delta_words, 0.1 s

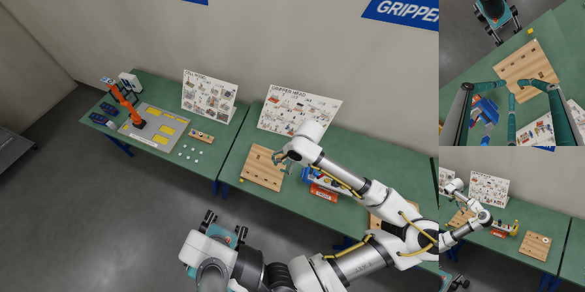R 300 757 293, 1 100 0, -4 0 100, 30, tips 0 -21 199, 19 11 199, -19 11 200. Base. Camera 973, 0 88 47, 100 1 0

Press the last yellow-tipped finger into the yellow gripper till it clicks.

R left 71 down 26 near 10 cw 1 tipleft 1t500501499i500500500m500500500
